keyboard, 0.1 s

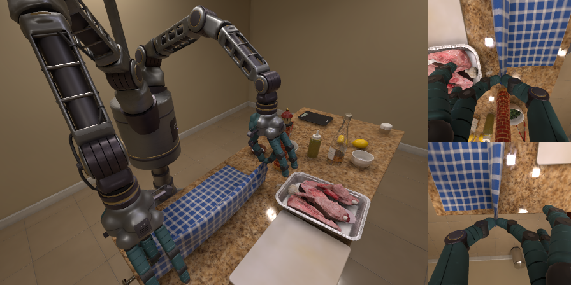R -228 588 333, 4 100 -4, 70 -5 -71, 0, tips 0 -26 230, 37 124 232, 0 2 232, -37 124 232. L 200 585 767, 4 100 -3, -70 5 71, 0, tips 0 18 232, 37 -124 232, 0 -9 235, -37 -124 232. Camera 1679, -3 53 84, 100 6 0

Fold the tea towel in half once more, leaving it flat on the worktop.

R> a10 f2 w9 L> a9 f2 w9
